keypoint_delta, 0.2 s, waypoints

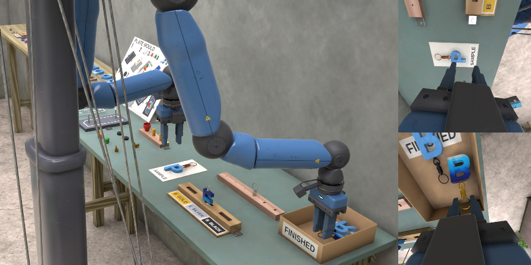R 368 792 1256, 0 100 0, 49 0 -87, 27. L -58 733 1676, 0 100 0, -91 0 -41, 40. Base. Camera 860, 2 38 92, 100 -5 0

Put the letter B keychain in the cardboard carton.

R493527497502501495498501503 L500500500 B500500500
